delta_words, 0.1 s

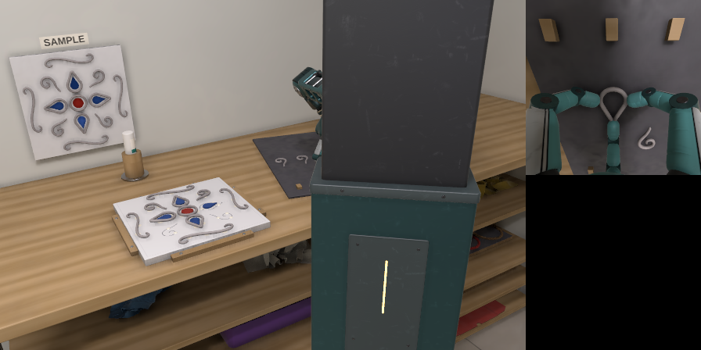R 172 529 1216, 0 100 0, -95 0 30, 43, tips 0 -30 137, 26 15 137, -26 15 136. Base. Camera 538, -2 41 91, 100 4 0

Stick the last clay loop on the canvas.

R left 5 up 17 near 1 tipaway 3 close 15t500504498i495497497m504498498 B500500500
